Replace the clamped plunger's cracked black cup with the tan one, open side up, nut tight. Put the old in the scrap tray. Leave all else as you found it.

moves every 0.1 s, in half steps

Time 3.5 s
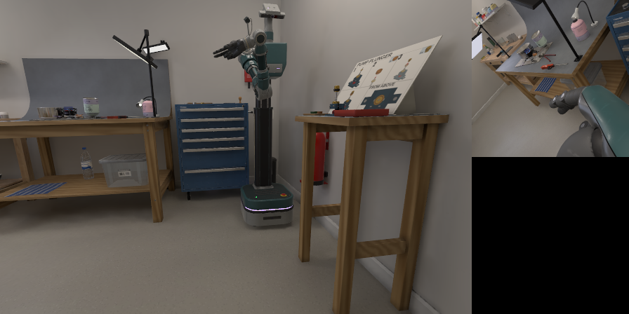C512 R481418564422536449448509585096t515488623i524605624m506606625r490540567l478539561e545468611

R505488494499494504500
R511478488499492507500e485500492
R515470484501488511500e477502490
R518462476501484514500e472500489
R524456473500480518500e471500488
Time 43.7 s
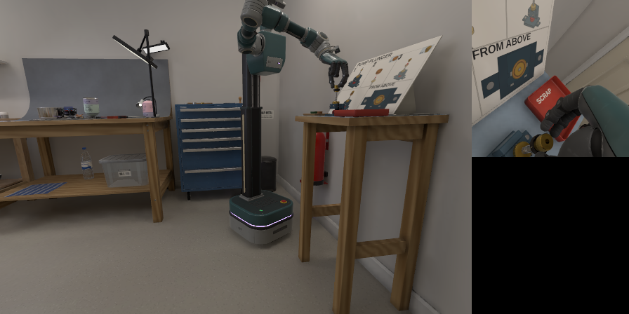C512 R609474495501600501532500405025t515528625i523567626m506567626r490541560l478540554e523396506

R503500503501614501500r500498504l500500502e603510514
R500500503500614503500
R500498503500614503500l501500502
R499500504501616501500r500500502e585524525
R499502501501616501500r500501502l500500502
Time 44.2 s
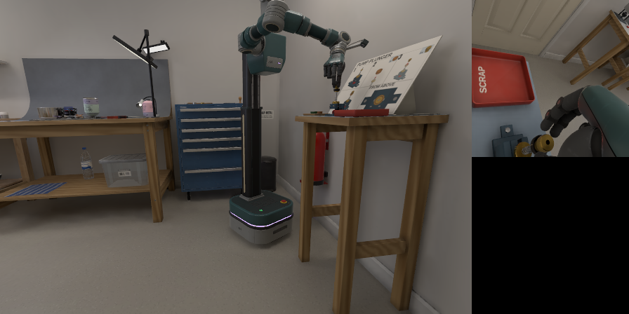C512 R609474495501600500438501421025t515527624i523567625m506567626r490539564l478540557e546400510

R499500501501614501500l500500502
R500500503501614501500e568506531
R499498501501614501500
R500494500500614500500e547512526
R496500504501614499500l501499501
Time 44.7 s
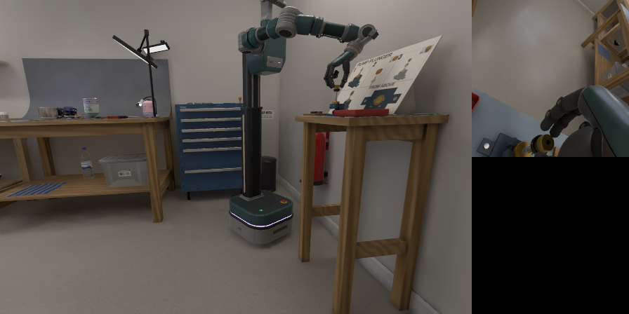C512 R609474495500600500400500510025t515527624i523567625m506567626r490540566l478540559e560404517

R497498503500614500500
R496500504501614501500
R497498503500612500500
R497500503500614500500
R496498502500614500500
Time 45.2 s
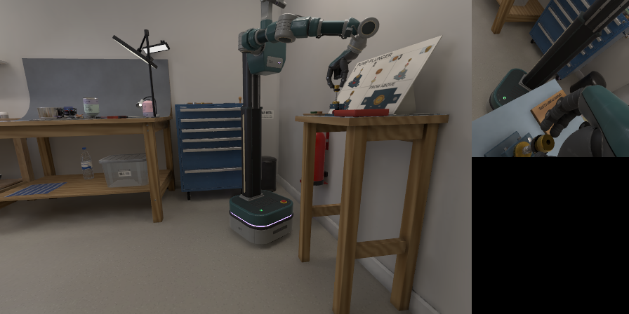C512 R609474495500600500454500589025t515527624i523567625m506567626r490540566l479539560e556410515

R496498504501614499500
R498496506500614497500
R499498507499614499500
R500498506500614500500e381494477
R500498506501614499500
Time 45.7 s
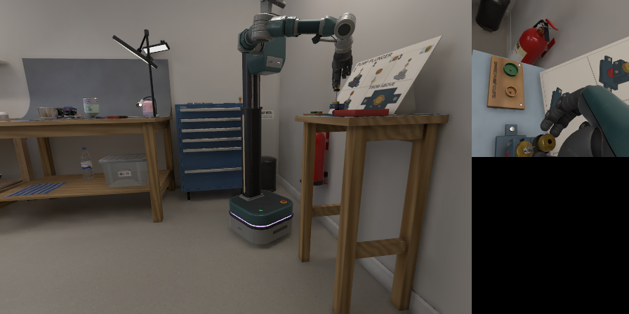C512 R608474495498600500549501587025t515527624i523567625m506567626r490540566l479539560e528411507

R500498506500616497500
R502498507500608497500
R503498508497594497500e442444499
R506498508497584497500
R505498507499564499500e497408503
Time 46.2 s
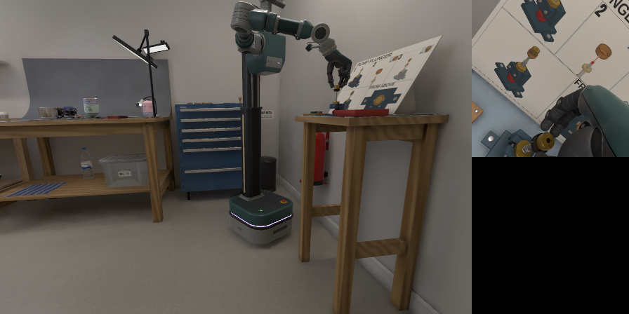C512 R608474495499600500598501517025t515527624i523567625m506567626r490540566l479539560e509400506

R500498506501534499500e506442502
hold
R498502506500500500500
hold
Rt500503500i501497500m500496500
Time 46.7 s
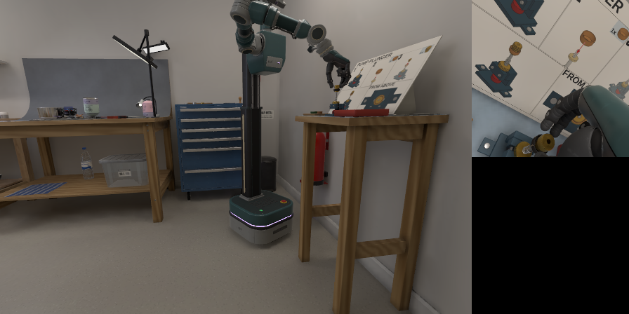C512 R608474496500600500600500503025t515527624i523567625m506567626r490540566l479539560e510392506

R502500504500498500500t500505500i501495500m500494500
Rt500505500i500495500m500494500
R500500503500498500500t500505500i500494500m500494499
R499500501500498500500t500502500i500494500m500499499
R499500501500498500500t500500499i500494500
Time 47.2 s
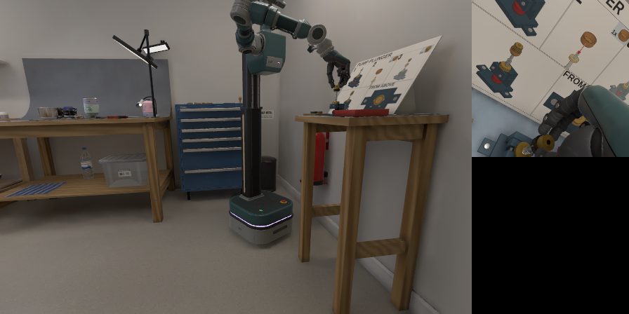C512 R609474496500600501600500504014t515532625i524560626m506562626r490540566l479539560e510393506

R500500503499492501500t500503499i500499499m500497499
R499500501499466501500t501508498i499497498m500494498r500500499l500500499
R497498503500438500500t501513496i498495497m500492497r500500497l500500497
R497498503500418500500i498494498l501500497
R497498503499404499500t500513496i498493498m500492497r500500497
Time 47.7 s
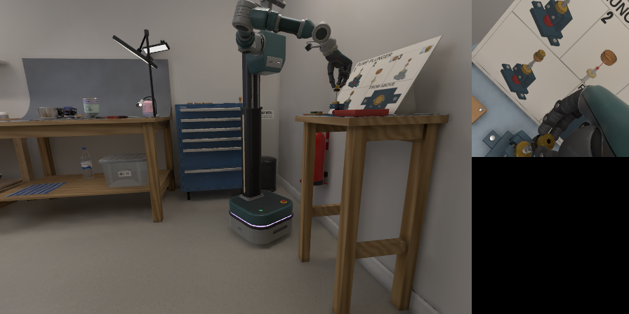C512 R608474496499600500592501539011t516534624i524560625m506562626r490540564l479539557e512401505

R497498503499392499500t500513496i499492497m499490496r500500497l501501497
R497498503500386500500
R497498503499384501500t500513496r500500497
R497498503499384501500i498493498r500500497l500500498
R496498502499384501500
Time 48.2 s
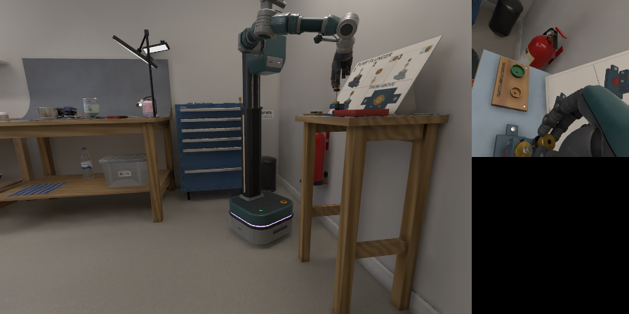C512 R608474495501600500520500598010t516534624i524558624m505561626r490540560l479540554e537408508

R497500500499386501500r500501497l500500498
R497500500499386501500
R499500501499386501500
R500500500496384502500t500515495i499495498r500501499l500501499
R501498501497384500500
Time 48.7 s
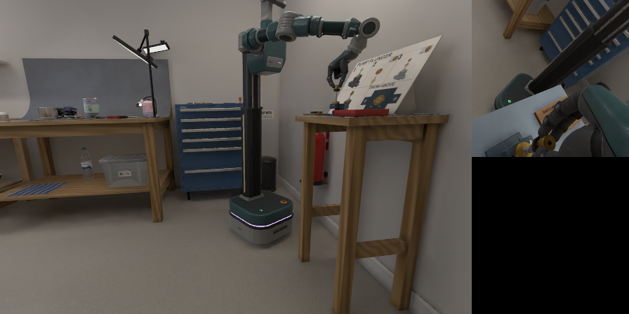C512 R608474494501600500429500570010t515534624i523557625m505561625r490541557l479540552e560407517

R501498501497386500500
R501500501499386501500r499501499l500501499
R503500503499386501500
R503500503499386501500e480452490
R502498504499386499500
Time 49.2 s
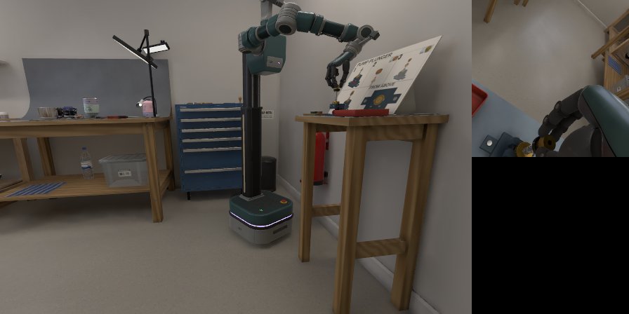C512 R609474494500600500402500479010t515534624i523557625m505561625r490542556l478542551e559398516

R502498504499386499500
R502500504500388500500e445468478
R502500504499388501500
R500498506499386499500
R502498507499386499500
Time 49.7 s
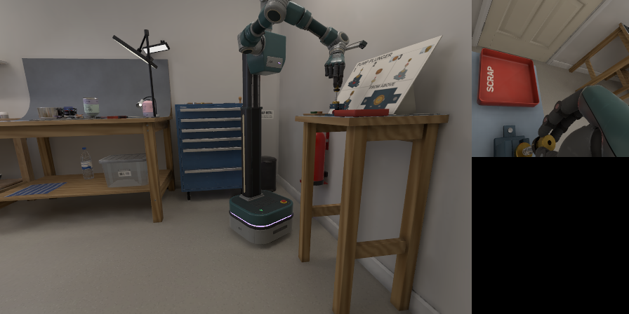C512 R610474495500600500465500406010t515533624i523557624m505560625r490542556l478542551e544388511

R500498508500386500500
R499498507500386500500
R499498507501386499500
R499496507500388497500t499515495i499495499r500501500e400512489
R498496506500394497500
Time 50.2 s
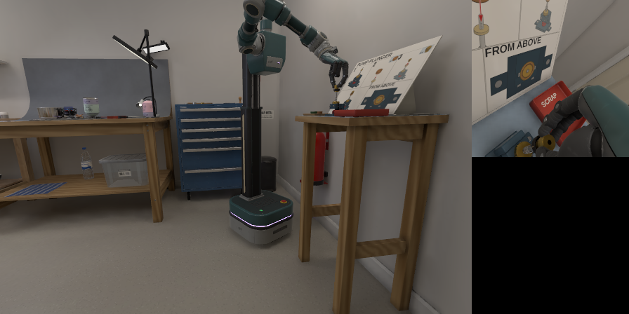C512 R609474496499600500559501419010t515534624i523558625m505561626r490542556l478542551e522385507

R499496504500412497500
R500496503501432499500
R500496506501442499500
R500494503501450499500
R500490503500470497500
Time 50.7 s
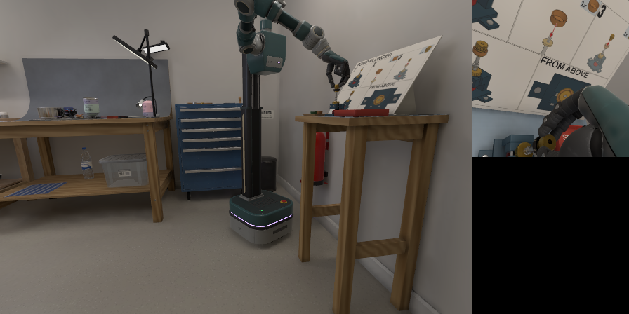C512 R609473497499600500595501469010t513534624i523558625m505562626r490543556l478542551e515381508

R501484501e492502500
R500480503e486512498
R500480503e487506499
R500486503e493504499
Rt502513496m501489495
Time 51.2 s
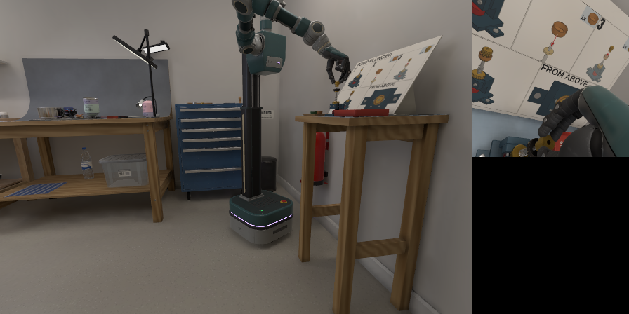C512 R609469496500600500596500473010t513534624i523558625m505562626r490543556l478542551e512381508

hold
Rt503511497i500496499m500494498
hold
Rt503511496
Rm500495498
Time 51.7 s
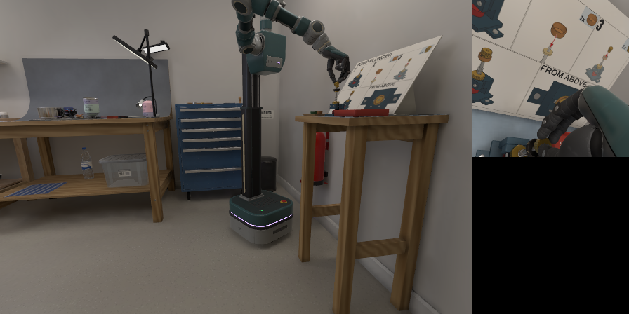C512 R609469496500600500596500473003t514538623i524555625m506558625r490543556l478542551e512382508

Rt502503499i499503500m500499499r500499502l500499501
Rt502492501i501510501m500507500r500499504l501498505e494514498
R500500503500502500500t501487501i500514500m500510500r500498509l501498508e493522496
R500500503t501485501i500512501m500510501e490522496
hold
